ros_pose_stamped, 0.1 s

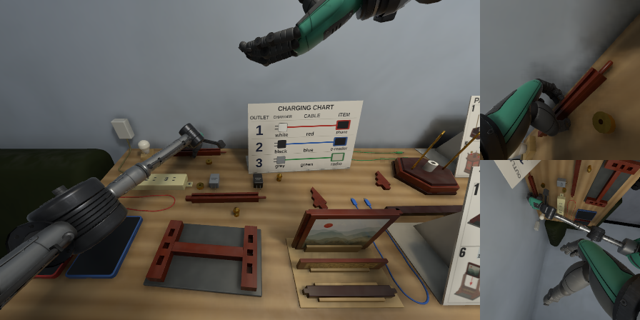R 544 -43 1284, 49 82 28, -17 40 -90, 96, tips 15 -12 123, 21 106 124, 4 106 125, -13 107 122, -28 104 102. L 779 198 824, 20 31 -93, -98 3 -21, 42, tips 15 -18 124, 24 -75 126, 6 -75 125, -10 -40 66, -22 -39 60. Base. Head 0 30. Camera 161 0 1275, 77 0 -63, 0 -100 0
right_pose: {position: {x: 0.5438, y: -0.0427, z: 1.2840}, orientation: {x: -0.541, y: 0.263, z: -0.071, w: 0.796}}
right_gripper: {position: 0.0960}
right_thumb: {thumb_x: 0.0149, thumb_y: -0.0120, thumb_z: 0.1231}
right_index: {index_x: 0.0211, index_y: 0.1057, index_z: 0.1242}
right_middle: {middle_x: 0.0040, middle_y: 0.1063, middle_z: 0.1253}
right_ring: {ring_x: -0.0125, ring_y: 0.1067, ring_z: 0.1216}
right_little: {little_x: -0.0281, little_y: 0.1044, little_z: 0.1022}
left_pose: {position: {x: 0.7791, y: 0.1981, z: 0.8236}, orientation: {x: -0.695, y: 0.693, z: 0.039, w: 0.187}}
left_gripper: {position: 0.0420}
left_thumb: {thumb_x: 0.0153, thumb_y: -0.0182, thumb_z: 0.1240}
left_index: {index_x: 0.0236, index_y: -0.0752, index_z: 0.1256}
left_middle: {middle_x: 0.0060, middle_y: -0.0752, middle_z: 0.1253}
left_ring: {ring_x: -0.0101, ring_y: -0.0404, ring_z: 0.0660}
left_little: {little_x: -0.0217, little_y: -0.0386, little_z: 0.0598}
base: {forward: 0.0000, left: 0.0000, turn_left: 0.000}
head: {pan: 0.000, tilt: 0.524}

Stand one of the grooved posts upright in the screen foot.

right_pose: {position: {x: 0.5436, y: -0.0426, z: 1.2841}, orientation: {x: -0.541, y: 0.262, z: -0.071, w: 0.796}}
left_pose: {position: {x: 0.7795, y: 0.1990, z: 0.8191}, orientation: {x: -0.695, y: 0.693, z: 0.036, w: 0.190}}
left_gripper: {position: 0.0424}
left_thumb: {thumb_x: 0.0153, thumb_y: -0.0176, thumb_z: 0.1245}
left_index: {index_x: 0.0236, index_y: -0.0751, index_z: 0.1256}
left_ring: {ring_x: -0.0104, ring_y: -0.0406, ring_z: 0.0656}
left_little: {little_x: -0.0214, little_y: -0.0385, little_z: 0.0598}
base: {forward: 0.0001, left: 0.0001, turn_left: 0.000}
